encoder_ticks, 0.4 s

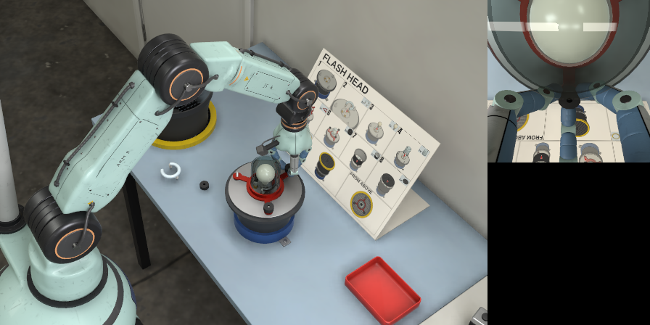R joints 1 32 90 0 50 -62, 529 -12 153, -1 0 -100, 49 87 -1, 18, tips 0 -16 146, 15 9 146, -15 8 145. Torso joints 271. Base. Camera -181 -851 1408, 37 55 -75, 83 -56 0
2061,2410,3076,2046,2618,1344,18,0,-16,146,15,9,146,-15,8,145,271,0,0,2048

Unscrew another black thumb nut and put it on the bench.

2061,2408,3075,2046,2620,1299,3,0,2,136,-8,-4,131,8,-4,132,271,0,0,2048
